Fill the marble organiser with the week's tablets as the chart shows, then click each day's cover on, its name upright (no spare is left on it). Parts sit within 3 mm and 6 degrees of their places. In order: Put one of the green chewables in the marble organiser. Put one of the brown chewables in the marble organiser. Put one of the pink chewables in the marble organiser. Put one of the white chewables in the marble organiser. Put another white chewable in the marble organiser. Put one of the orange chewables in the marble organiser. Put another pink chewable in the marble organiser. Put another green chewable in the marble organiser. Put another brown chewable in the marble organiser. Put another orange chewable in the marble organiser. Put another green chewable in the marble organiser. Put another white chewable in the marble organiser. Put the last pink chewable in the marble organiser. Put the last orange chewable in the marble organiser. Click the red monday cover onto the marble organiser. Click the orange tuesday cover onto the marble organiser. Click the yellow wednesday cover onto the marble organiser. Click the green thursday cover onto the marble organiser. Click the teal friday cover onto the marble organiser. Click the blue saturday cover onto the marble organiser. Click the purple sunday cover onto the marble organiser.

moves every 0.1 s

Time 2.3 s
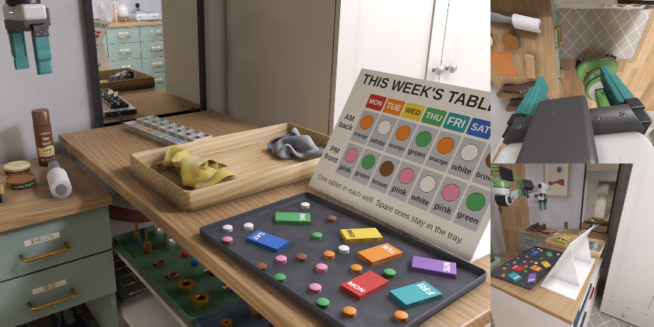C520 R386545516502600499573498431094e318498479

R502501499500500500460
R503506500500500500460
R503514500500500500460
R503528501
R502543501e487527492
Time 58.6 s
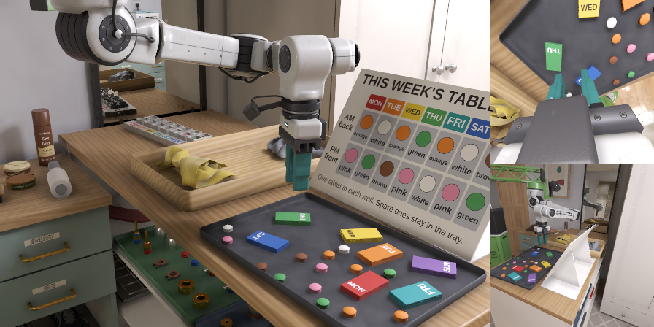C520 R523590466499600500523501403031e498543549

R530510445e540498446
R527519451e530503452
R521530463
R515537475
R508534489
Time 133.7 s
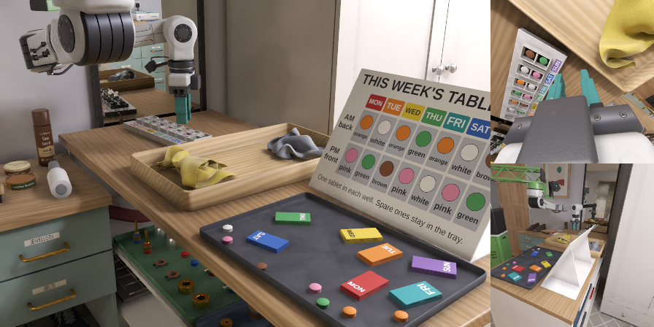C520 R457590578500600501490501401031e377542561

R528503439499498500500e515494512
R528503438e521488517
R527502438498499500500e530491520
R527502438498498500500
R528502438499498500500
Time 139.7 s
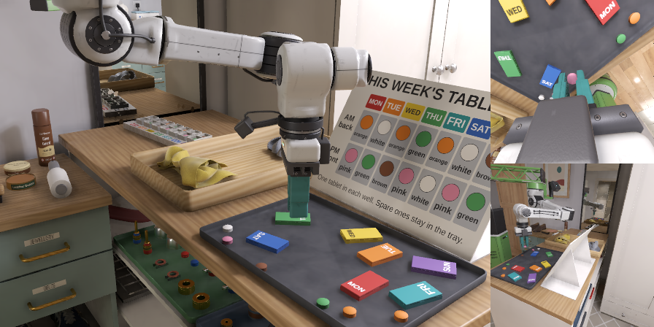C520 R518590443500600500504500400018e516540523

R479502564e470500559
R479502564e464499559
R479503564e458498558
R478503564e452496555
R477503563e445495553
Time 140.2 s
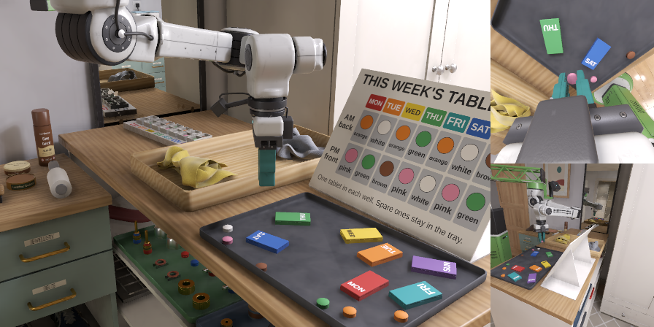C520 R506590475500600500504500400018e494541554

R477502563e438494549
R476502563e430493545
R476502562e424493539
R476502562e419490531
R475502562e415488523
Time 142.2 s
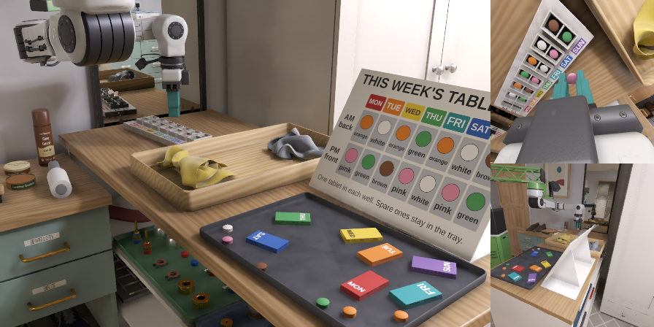C520 R447590597500600500504500400018e374536561

R468502557e499495500
R468501557
R467501558
R467502557
R467503556
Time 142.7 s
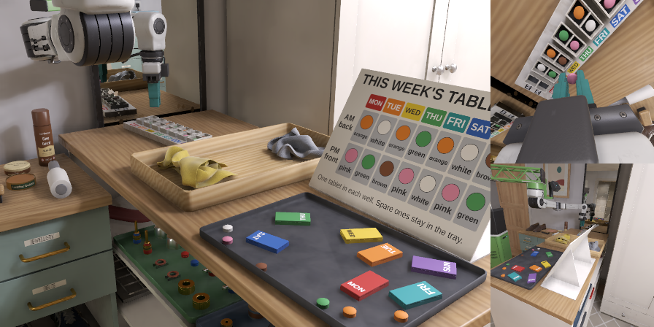C520 R427590629500600499504499400018e378535563

R469509553
R472516549
R479524538
R487529525
R495527514
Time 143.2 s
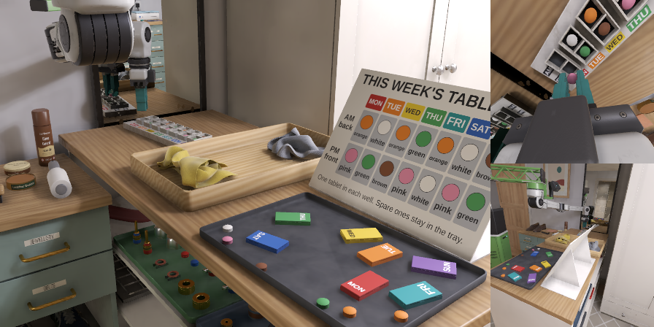C520 R414600648500600500504500400018e389537570

R500521506
R502512503
R502506502
hold
hold
R501502501
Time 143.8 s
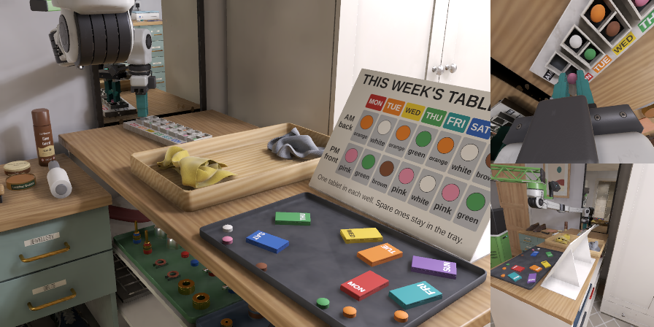C520 R414603648500600500504500400018e391540570

hold
hold
R500503501
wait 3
R501506502
R501509502499500500512
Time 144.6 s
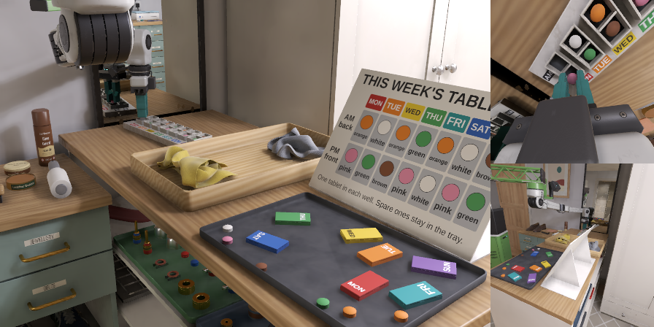C520 R414604648500600500504500400018e391540570

R501508501
R500504501
hold
hold
hold
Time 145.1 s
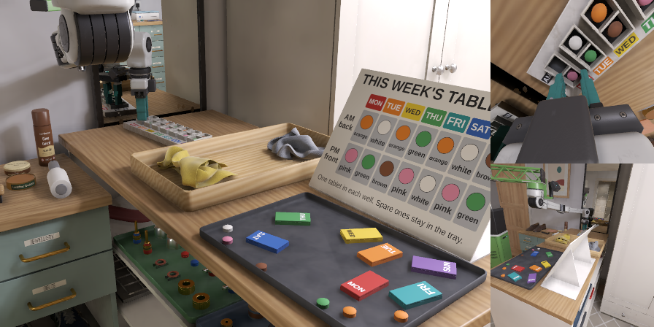C520 R414606648500600499504499400030e392541571

hold
hold
R501491501
R502479500
R506469494
R512467484
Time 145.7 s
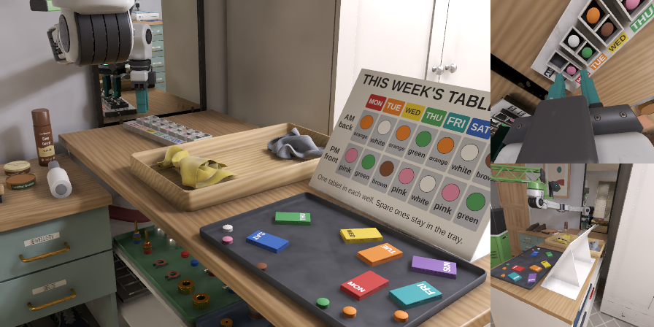C520 R415600648500600500504500400030e390538570

R521475471
R528488459
R534497451e474504483
R536501446e478503485
R537503444e483505487
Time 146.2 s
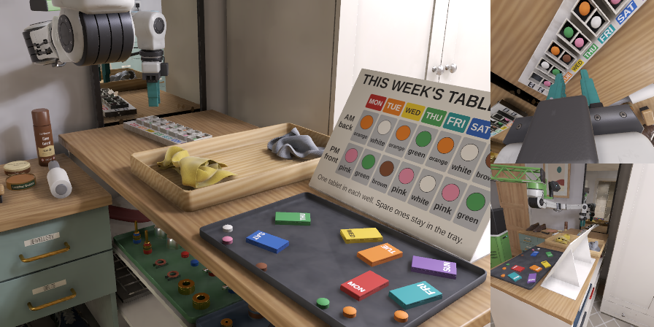C520 R428590629500600501504501400030e378538563

R537503443e488507490
R537503443e491507492
R536503443e497507496
R536502443e500506499
R536502443e505503503
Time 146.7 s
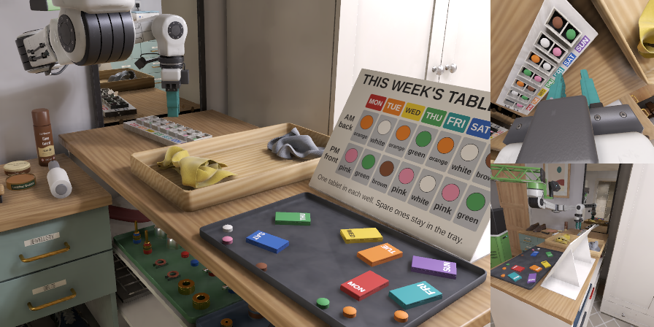C520 R446590599500600500504500400030e376542560

R535502442e508491508
R535503442499500500500e514489512
R534503442e519495514
R534502441
R533502441
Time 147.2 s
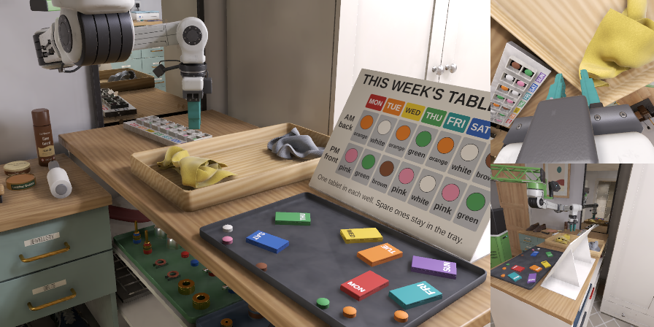C520 R466590565500600500504500400030e385542567

R533502442e542491522
R532502442e549485524
R531502441e560492521
R530502440
R530501441
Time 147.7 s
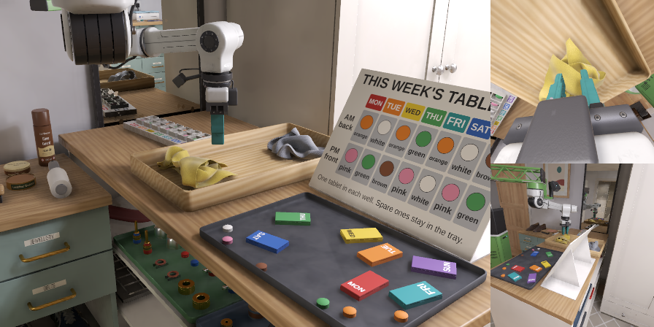C520 R482590534500600500504500400030e413541577

R530502441e583502506
R530502441e589487500
R529502441e592486490
R528501441e591493479
R527501440e586500471
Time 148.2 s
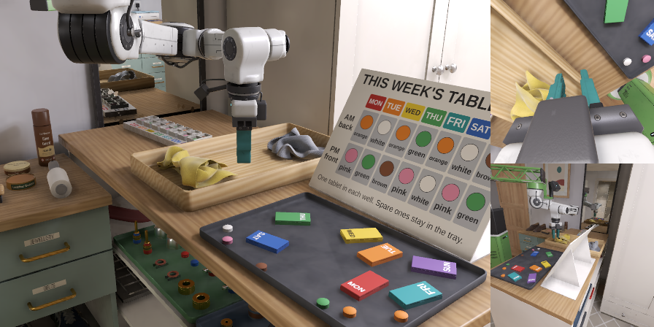C520 R498590502499600500504500400030e459539575

R527501440
R527502439
R527502439
R526502439
R525501440e555494441
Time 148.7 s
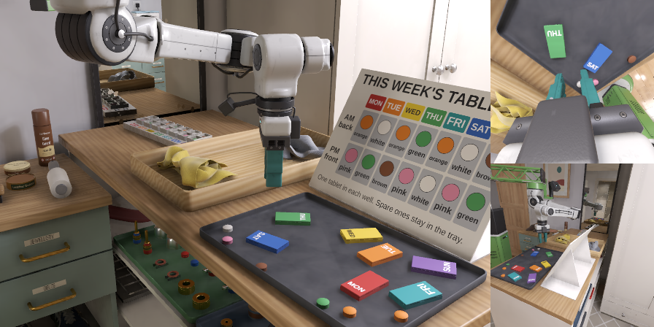C520 R512590470499600500504500400030e496542551

R525501439e548492441
R525501439
R525502439
R524501439
R524501438e524492436
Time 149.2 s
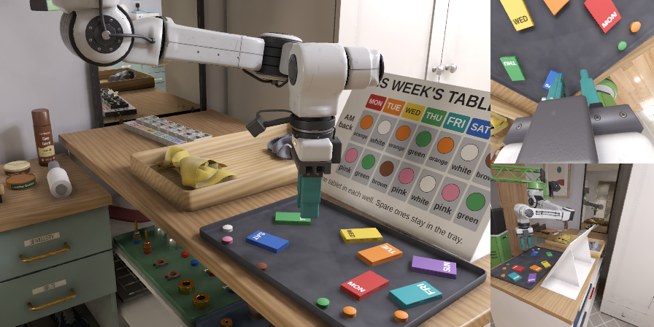C520 R524590437499600500504500400030e517540520

R524503439e519490435
R522510442e513494438
R520519448
R516529461
R511536474
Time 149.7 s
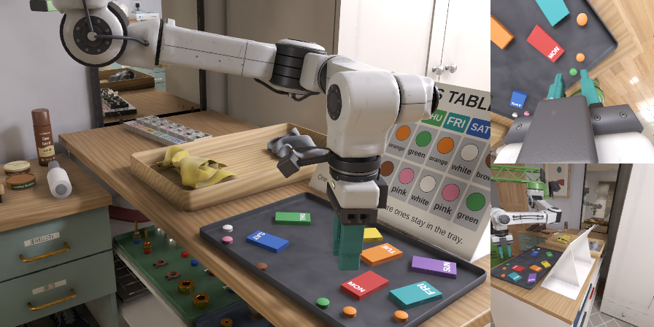C520 R534595410499600500504500400030e522541491

R507534488
R504526497
R503515502
hold
hold
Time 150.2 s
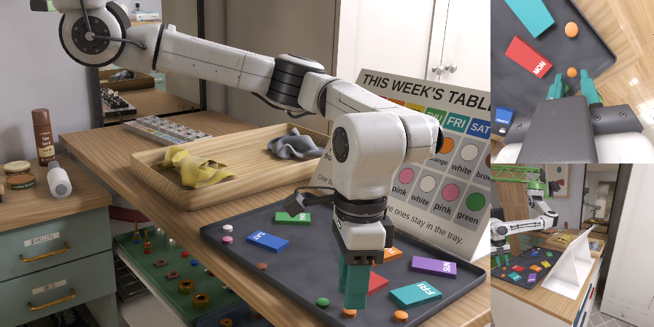C520 R536607405499600500504500400030e521547487

hold
hold
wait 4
R500509501
R500517501500500500496e499502497
R500517501
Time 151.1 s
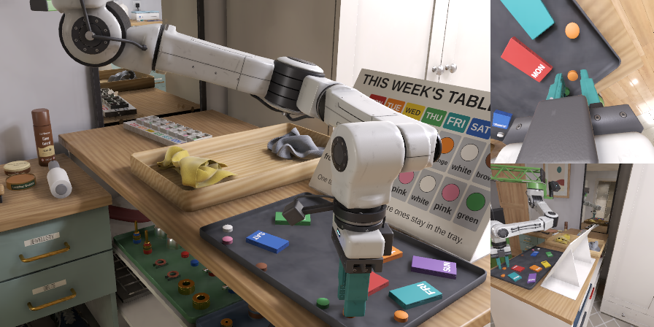C520 R536611405500600500504500400030e521548487

R500510501
R500506501
hold
hold
R500501500500500500475
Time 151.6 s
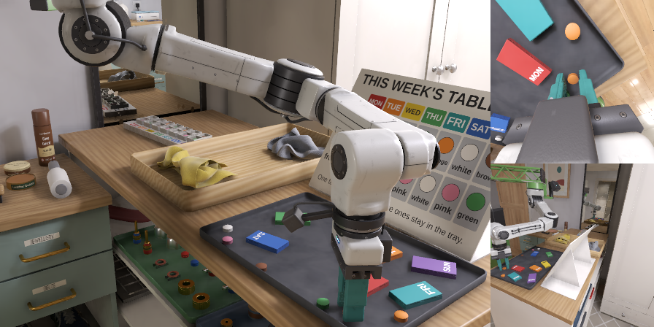C520 R536613405500600500504500400021e520549487

hold
hold
R501501501
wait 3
R500489501
R499475503
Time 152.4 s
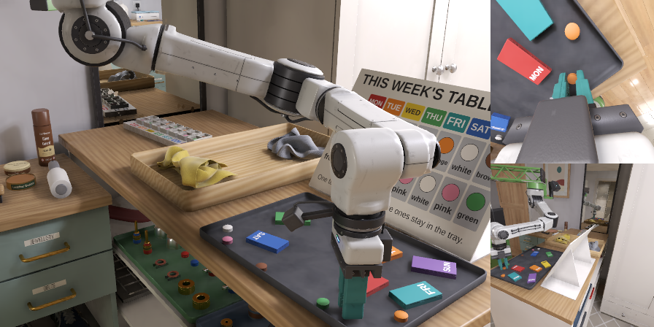C520 R536611405500600500504500400017e521548487

R496460510e506475509
R493454520e506472518
R486459534e503477531
R480472547e498487544
R476487556e493495552
